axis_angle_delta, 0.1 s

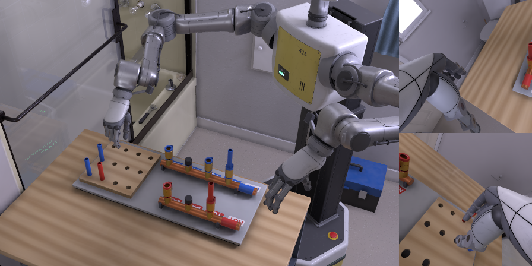R 748 -131 151, -1 2 -100, 82 57 0, 20, tips 14 25 134, 16 76 135, 7 47 80, -10 43 71. L 525 457 304, 0 0 -100, -100 0 0, 104, tips 9 10 133, 25 -112 135, 6 -113 135, -11 -113 131. Base. Camera 1162 1071 1230, -39 -66 -64, -86 52 0

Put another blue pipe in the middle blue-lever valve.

right position: 3.6 -3.8 -0.7; rotation: -0.69 -0.72 -0.05 0.5; gripper: 2.0; thumb: 0.0 0.0 0.0; index: 0.0 0.0 0.0; middle: 0.0 0.0 -0.1; ring: 0.0 0.0 -0.1
left position: 0.0 0.0 0.0
base: 0.0 0.0 0.0
